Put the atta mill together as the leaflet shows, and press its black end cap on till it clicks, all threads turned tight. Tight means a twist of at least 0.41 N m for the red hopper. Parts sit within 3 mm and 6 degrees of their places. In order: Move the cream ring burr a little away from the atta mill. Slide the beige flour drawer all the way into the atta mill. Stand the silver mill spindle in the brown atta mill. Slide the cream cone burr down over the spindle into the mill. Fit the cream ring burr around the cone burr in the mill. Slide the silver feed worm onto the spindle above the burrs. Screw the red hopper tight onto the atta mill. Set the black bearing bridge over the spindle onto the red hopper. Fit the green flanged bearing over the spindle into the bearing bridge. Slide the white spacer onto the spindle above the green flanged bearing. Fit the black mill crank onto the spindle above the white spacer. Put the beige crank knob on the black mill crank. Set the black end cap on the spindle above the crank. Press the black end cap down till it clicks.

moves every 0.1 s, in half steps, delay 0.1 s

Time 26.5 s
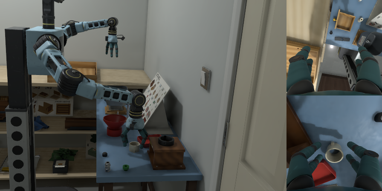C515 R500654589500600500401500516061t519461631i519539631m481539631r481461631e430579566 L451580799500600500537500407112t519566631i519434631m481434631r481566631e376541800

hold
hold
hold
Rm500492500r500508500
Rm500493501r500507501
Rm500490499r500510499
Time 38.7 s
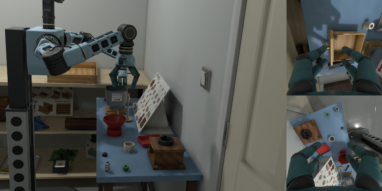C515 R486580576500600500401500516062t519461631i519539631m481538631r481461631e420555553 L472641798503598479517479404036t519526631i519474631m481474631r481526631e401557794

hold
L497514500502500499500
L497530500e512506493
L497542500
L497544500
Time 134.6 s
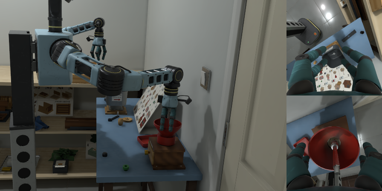C515 R536619570499600500502500400112t519426626i519574626m481574626r481426626e476564523 L434580751500600500542500591037t519526631i519474631m481474631r481526632e362552744

R497500500502374499500e503492500
R499500498502374499500
R499498498502374499500
R499498498500374500500
R497498500500376500500
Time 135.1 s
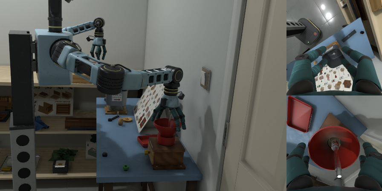C515 R536619570500600500583501445112t519426626i519574626m481574626r481426626e476563523 L434580751500600500542500591037t519526631i519474631m481474631r481526632e362552744

R497500500500408500500
R499500498502450499500
hold
R499498498500496500500
hold
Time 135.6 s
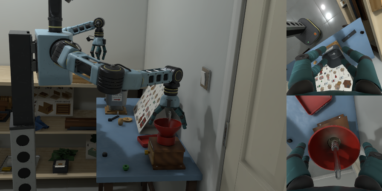C515 R536619570500600500599500483112t519426626i519574626m481574626r481426626e476563523 L434580751500600500542500591037t519526631i519474631m481474631r481526632e362552744

hold
Rt500504502i500497502m500496502r500503502
Rt500513505i500489505m500488505r500511505
Ri500489504r500511504
Rt500509502i500489503m500490503r500511503
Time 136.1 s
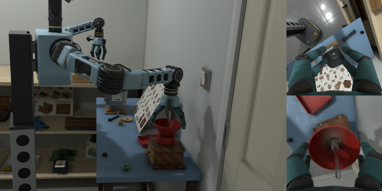C515 R536619570499600500599501483112t519433630i519567629m481567630r481433630e476563523 L434580751500600500542500591037t519526631i519474631m481474631r481526632e362552744

Rt500506502i500501500m500493502r500499500
Rt500512504i500492504m500483505r500507503
R499502498t500519505i500481506m500473506r500518505
Rt499521505i500477506m500471506r500522506
R499504498m500471505r500521505
hold
R499504498500504500500
R499504498500534500500
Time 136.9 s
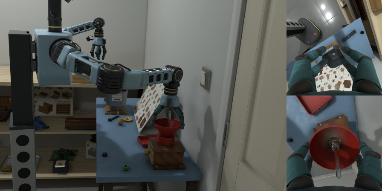C515 R536619570500600500599500483112t519435630i519566630m481565631r481436631e476563523 L434580751500600500542500591037t519526631i519474631m481474631r481526632e362551744

R499502498500576500500
R499502498500608500500
R499502498500620500500
R499504498498624501500
R500504497498624501500
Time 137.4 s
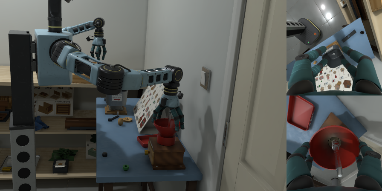C515 R536619571499600500562501422112t519435630i519566631m481565631r481436631e476563523 L434580751500600500542500591037t519526631i519474631m481474631r481526632e362551744

R500502497498626501500
R500502497497626500500
R500502497497626500500
R500502497497624500500
R500502497498624501500
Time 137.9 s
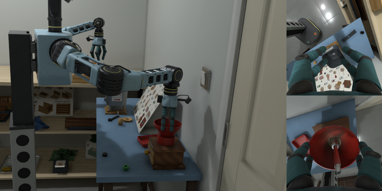C515 R536619571500600500472500404112t519435630i519566631m481565631r481436631e476564523 L434580751500600500541500591037t519526631i519474631m481474631r481526632e362551744

R499502496498624501500
R499504496498624501500
R499504496497624502500
R499502496497626502500
R499502496497624502500
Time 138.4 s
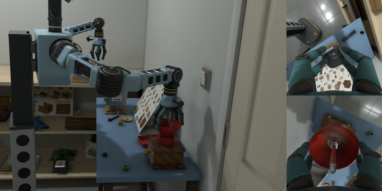C515 R536619571500600501406500466112t519435630i519566631m481565631r481436631e476565523 L434580751500600500541500591037t519526631i519474631m481474631r481526632e362551744

R499504496497612502500
R499504496500594503500
R498502494500580503500
R498502494500576503500
R498504494500574503500
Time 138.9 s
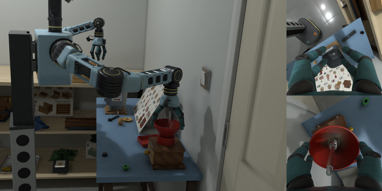C515 R536619571501600500407501537112t519435630i519566631m481565631r481436631e476566524 L434580751500600500541500591037t519526631i519474631m481474631r481526632e362552744

R498504494500574503500
R496502495501574504500
R496502495501574504500t499521504i500480504r500519504
R496504495501574502500
R496504495501574502500
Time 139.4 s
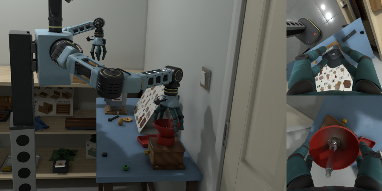C515 R536619571500600500441500581112t519436630i519566630m481565630r481436631e476567524 L434580751500600500542500591037t519526631i519474631m481474631r481526632e362552744

R496502495501574502500
R498502497502574503500
R498502497501574502500
R499500498500492500500
hold
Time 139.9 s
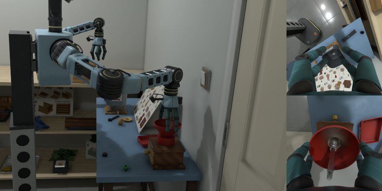C515 R536619571500600499480501598112t519436630i519566630m481565630r481436631e476568524 L434580751500600500542500591037t519526631i519474631m481474631r481526632e362552744

R499500498
hold
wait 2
L500500500
L502502506500504500500
L508506514502508499500
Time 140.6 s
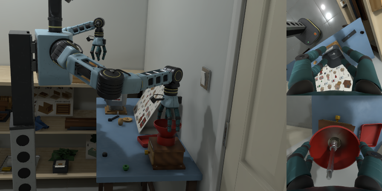C515 R536619571500600499469501595112t519436630i519566630m481565630r481436631e476567524 L434580751500600500542500591037t519526631i519474631m481474631r481526632e362551744

L515510524503512500500
L521516531504516499500
L529524541504522499500
L533532547506528498500
L541542551507534500500e534484509
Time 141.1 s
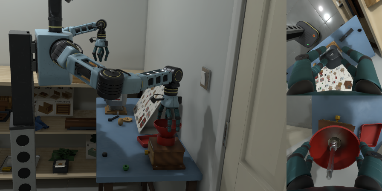C515 R536619571500600499469501595112t519436630i519566630m481565630r481436631e476567524 L439584758500600502552499585037t519526631i519474631m481474631r481526632e366549745

L545554553507538500500e540488510
Ri501479505m501470505 L547566552504540499500e546496511
Re500502503 L547580549503542498500e549524508
Re500502503 L542592546502544499500e548540507
L535610543502544499500e544552502
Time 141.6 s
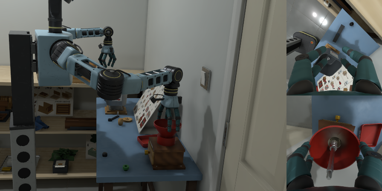C515 R536619571500600499469501595112t519436630i519566630m481565630r481436631e476568524 L449597770501600504574497567037t519526631i519474631m481474631r481526632e376549747

L525626539499544498500e538554501
L513624533499538498500e532554499
L499620526497534500500e521556494
L487612520498528501500e515552494
L479602516498524501500e507546492
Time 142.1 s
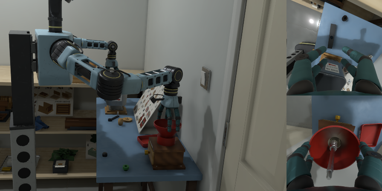C515 R536619571500600499469501595112t519436630i519566630m481565630r481436631e475568524 L453623778501600501591499542037t519526631i519474631m481474631r481526632e383561746

L477586513498518501500e504540492
Ri501479505m501470505r501518504 L478566507498514501500e502532493
L482544503e501522494
L488522501500504500500
L494508499
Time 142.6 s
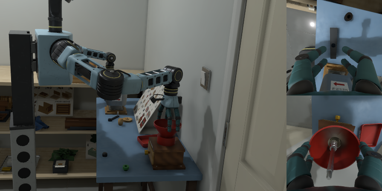C515 R536619571500600499469501595112t519436630i519566630m481565630r481436631e475568524 L449639780500600500595500531037t519526631i519474631m481474631r481526632e383567745

hold
hold
hold
Rt499513504i501486504m501480505r501511503 L499520498t500504500i500496500m500496500r500504500
Rt500503501i500497501m500496501r500503501 L499540498502502499500
Rt500499500i500502500m500502500r500498500 L498552497i500497500
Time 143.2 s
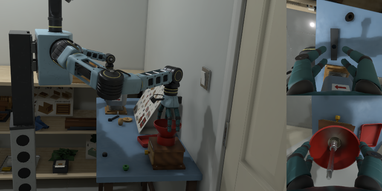C515 R536619571500600499469501595112t520436630i519566630m481565630r481436631e476568524 L449642780500600500595500531040t519528631i519472631m481473631r481528632e383568745

R499496498t500497500i500503500m500503500r500497500 L498548497
R498480497t500493498i500505498m500506498r500494498 L498532497
R496456495500494500500t499484491i500514491m500515491r500486491
R488428481500488500500t499488493i500510493m500511493r500488493
R481408465502480499500t499494496m500506495r500492495
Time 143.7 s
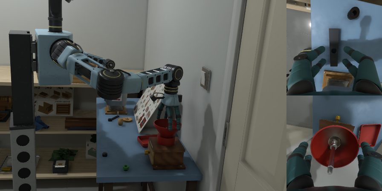C515 R536615570500600499466501594112t519423625i519576625m481576626r481426626e475566523 L449650780500600500595500530043t519530631i519470631m481471631r481530631e385571744

R469394446502474499500i500501499
R462390433501470502500
R460390427501468502500
R461394429500470503500
R467408437500474503500
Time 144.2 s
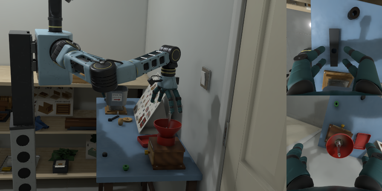C515 R530592558501600500448500585112t519421623i519579623m481579623r481421623e468556514 L449650780500600500595500530043t519530631i519470631m481471631r481530631e385571744

R473426451500480503500
R481454469500488500500
R491478484500494500500
hold
hold
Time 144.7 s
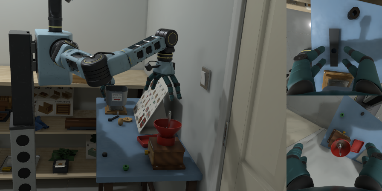C515 R525580550500600500438500579112t519421623i519579623m481579623r481421623e465553512 L449650780500600500595500530043t519530631i519470631m481471631r481530631e385571744

hold
R497500500
hold
hold
R496500498
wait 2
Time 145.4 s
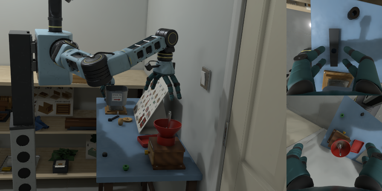C515 R525580550500600500438500579112t519421623i519579623m481579623r481421623e465553512 L449650780500600500595500530043t519530631i519470631m481471631r481530631e385571744

hold
L499514496
L498530491500498500500
L498542491
L500544493
L499538496
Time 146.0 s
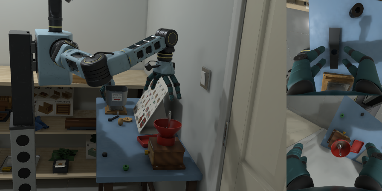C515 R525580550500600500438500579112t519421623i519579623m481579623r481421623e465553512 L449655779500600500595500531044t519530631i519470631m481471631r481530631e386574743

L498530497
hold
hold
hold
L499500498
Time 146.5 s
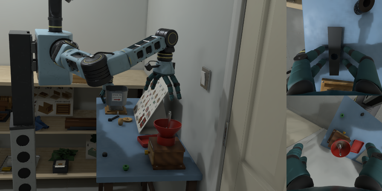C515 R525580550500600500438500579112t519421623i519579623m481579623r481421623e465553511 L449660778500600500595500531044t519530631i519470631m481471631r481530631e387575742

hold
Lt500491500i500507500m500507500r500493500
Lt500491501r500494500
Lt500490500i500509498m500509498r500490498
Lt500489499i500509498m500509498r500490498
Lt500488498i500509498m500509498r500491498
Lt500488497m500508498r500492498
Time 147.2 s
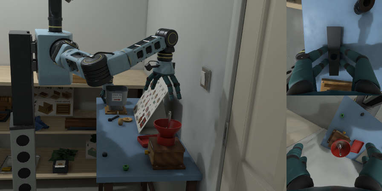C515 R525580550500600500438500579112t519421623i519579623m481579623r481421623e465553512 L449660778500600500595500531024t519518632i519478630m481479630r481520630e388576742

Lt500487497i500509498m500509498r500491498
Lt500488496r500491497
Li500511497
Lm500510497r500493498
Lt500490497
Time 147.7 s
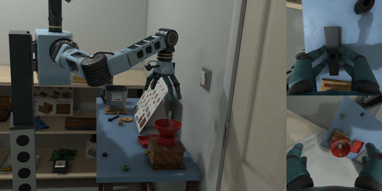C515 R525580550500600500438500579112t519421623i519579623m481579623r481421623e465553512 L449660778500600500595500531023t519515632i519476631m481478631r481518630e388576742

hold
hold
L497474500500498500500
L497444500
L500408500500496500500
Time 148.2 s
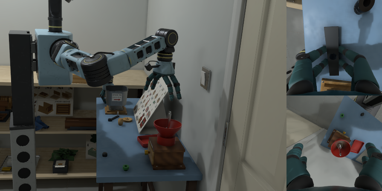C515 R525580550500600500438500579112t519421623i519579623m481579623r481421623e465553512 L449658778500600500595500531023t519516632i519476631m481478631r481518630e386574743

L499382498500494500500
L499368498500490500500
R499500498 L499362498500490500500
L506360495497490500500
L516362488497490500500
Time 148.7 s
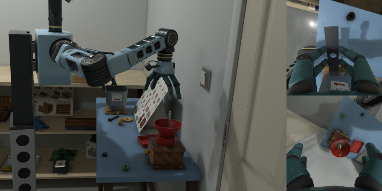C515 R525580550500600500438500579112t519421623i519579623m481579623r481421623e465553512 L449632778500600501593499537023t519516632i519476631m481478631r481518630e380564746

L537374472498492501500
L557392456500490500500
L581424441500490500500
L596456427500490500500
L599482412500492500500
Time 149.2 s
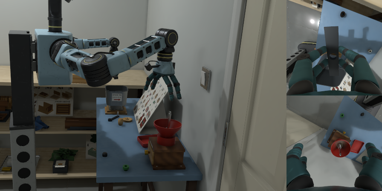C515 R525580550500600500438500579112t519421623i519579623m481579623r481421623e465553512 L460609770500600500590500543023t519516632i519476631m481478631r481518630e390563746

L591496401500492500500
L575500388500492500500
L557502376499490498500
L539502370499490498500
L524502366499490498500
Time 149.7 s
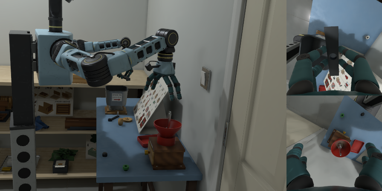C515 R526580550500600500438500579112t519421623i519579623m481579623r481421623e465553511 L479608747500600501587500550023t519516632i519476631m481478631r481518630e404568742

L514502366497492500500
L507502370497492500500
L504502386498492501500
L501502409e528504487
L501500444
